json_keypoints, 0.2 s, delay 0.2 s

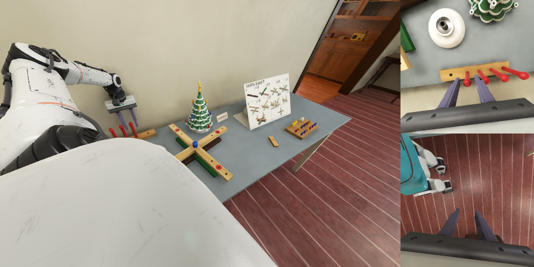R 300 -300 364, 0 0 -100, 92 -40 0, 47. L 180 774 114, 0 0 -100, -99 14 0, 44. Base. Head 52 43. Camera 122 65 606, 45 57 -68, 78 -62 0
{"right": {"points": [299.6, -299.7, 484.1, 268.9, -286.6, 364.1, 330.2, -313.3, 364.1]}, "left": {"points": [179.9, 774.2, 233.9, 148.2, 778.4, 113.8, 212.0, 769.1, 113.9]}, "base": [0.0, 0.0, 0.000], "head": [0.899, 0.752]}

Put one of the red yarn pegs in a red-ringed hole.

{"right": {"points": [299.6, -299.6, 484.1, 268.9, -286.5, 364.1, 330.2, -313.3, 364.2]}, "left": {"points": [179.9, 774.3, 233.9, 170.2, 775.3, 113.8, 190.0, 772.5, 113.9]}}
